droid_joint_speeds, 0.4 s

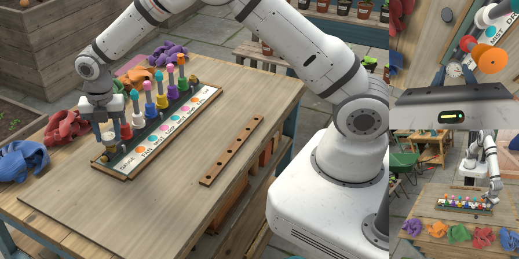R joints -24 44 87 0 49 72, 618 250 100, 0 1 -100, -74 -67 -1, 41. Torso joints 537. Base. Camera -104 746 752, 51 -61 -61, -78 -62 -4

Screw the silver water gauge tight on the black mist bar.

[0.01, 0.00, 0.01, 0.02, 0.00, 1.79, 0.72, 0.000, 0.000, 0.000, 0.000]
